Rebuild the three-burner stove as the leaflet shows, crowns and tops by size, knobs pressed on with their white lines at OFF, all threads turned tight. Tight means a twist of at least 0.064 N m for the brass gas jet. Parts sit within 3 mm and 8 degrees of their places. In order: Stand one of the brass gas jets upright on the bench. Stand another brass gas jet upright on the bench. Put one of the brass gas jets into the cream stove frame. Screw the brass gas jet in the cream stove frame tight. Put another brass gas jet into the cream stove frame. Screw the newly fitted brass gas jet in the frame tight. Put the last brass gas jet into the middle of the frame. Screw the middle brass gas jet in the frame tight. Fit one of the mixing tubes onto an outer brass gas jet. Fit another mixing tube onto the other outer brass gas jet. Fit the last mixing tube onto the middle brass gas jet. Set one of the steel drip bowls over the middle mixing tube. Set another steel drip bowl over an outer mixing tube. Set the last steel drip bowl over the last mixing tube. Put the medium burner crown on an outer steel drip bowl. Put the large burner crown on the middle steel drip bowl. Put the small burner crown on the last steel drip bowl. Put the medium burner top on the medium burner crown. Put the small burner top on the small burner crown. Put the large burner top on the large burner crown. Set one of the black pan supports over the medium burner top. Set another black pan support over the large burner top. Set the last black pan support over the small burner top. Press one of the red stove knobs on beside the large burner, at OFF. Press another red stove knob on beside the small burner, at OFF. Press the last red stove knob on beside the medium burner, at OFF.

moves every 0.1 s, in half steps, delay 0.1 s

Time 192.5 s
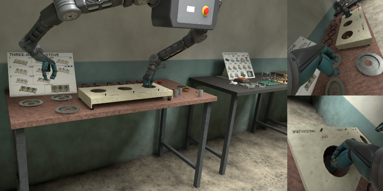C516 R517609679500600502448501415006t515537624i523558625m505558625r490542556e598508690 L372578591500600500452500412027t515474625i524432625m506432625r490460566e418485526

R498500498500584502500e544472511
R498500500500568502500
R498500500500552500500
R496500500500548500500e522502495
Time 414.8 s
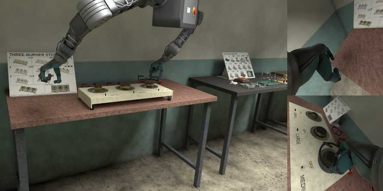C516 R528584674499600500404499527024t513520624i514574625m506545562r489543555e595479724 L387578555500600501600500495019t517476606i517429607m506457574r490460566e455490483

hold
hold
hold
hold
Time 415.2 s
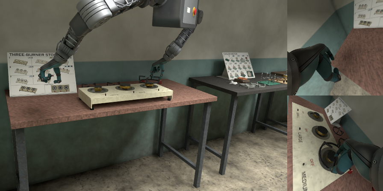C516 R529584674500600500403500526024t513520624i514574625m506545562r489543555e595478724 L387578555500600501600500495019t517476606i517429607m506457574r490460566e455490483

R498498500
R496498502
hold
hold
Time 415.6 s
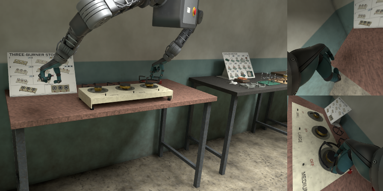C516 R528584674500600500403500526024t513520624i514574625m506545562r489543555e595478724 L387578555500600501600500495019t517476606i517429607m506457574r490460566e455490483

R500498500500500502500
hold
R502502500
R504518500503502506500
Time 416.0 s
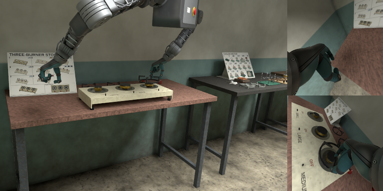C516 R528584674499600500403499526024t513520624i514574625m506545562r489543555e595478724 L387578555500600501600500495019t517476606i517429607m506457574r490460566e455490483

R508534499505502509500
R508536497
R506528497503500506500
R500522500
